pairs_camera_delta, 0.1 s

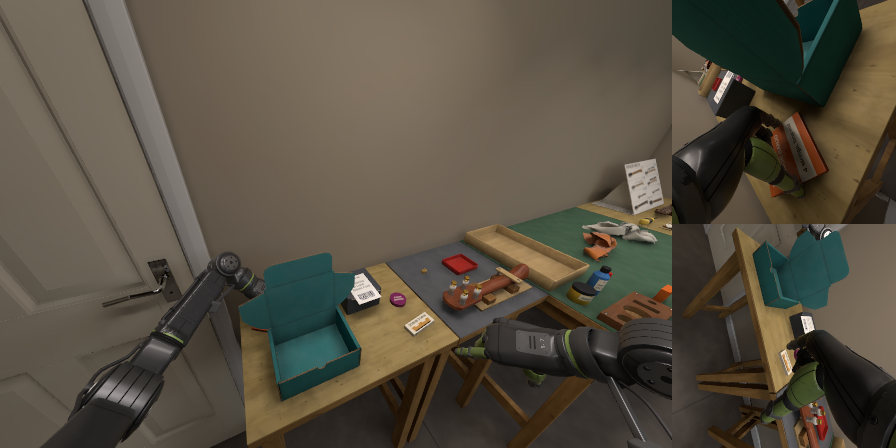R 298 268 423, 16 68 72, -88 -23 41, 72, tips 15 -12 123, 16 105 124, 6 44 75, -10 40 66, -21 39 59. L -190 284 684, 2 81 59, -99 -6 12, 68, tips 13 10 124, 15 -102 125, 6 -45 64, -10 -43 57, -22 -42 51. Base. Camera 1449, 0 -88 -48

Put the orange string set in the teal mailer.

R: position x=+0 y=+0 z=+1 rotation rx=+0.0 ry=+0.0 rz=-0.1 grip=-1 thumb thumb_x=+0 thumb_y=+0 thumb_z=+0 index index_x=+0 index_y=+0 index_z=+0 middle middle_x=+0 middle_y=+0 middle_z=+0 ring ring_x=+0 ring_y=+0 ring_z=+0 little little_x=-1 little_y=+0 little_z=+1 | L: position x=+0 y=+1 z=+1 rotation rx=+0.0 ry=-0.1 rz=-0.1 grip=-15 thumb thumb_x=+2 thumb_y=-12 thumb_z=+3 index index_x=+0 index_y=+8 index_z=+2 middle middle_x=+0 middle_y=+0 middle_z=+0 ring ring_x=-1 ring_y=-1 ring_z=-1 little little_x=+0 little_y=+0 little_z=+0 | base forward=+0 left=+0 turn_left=+0.0
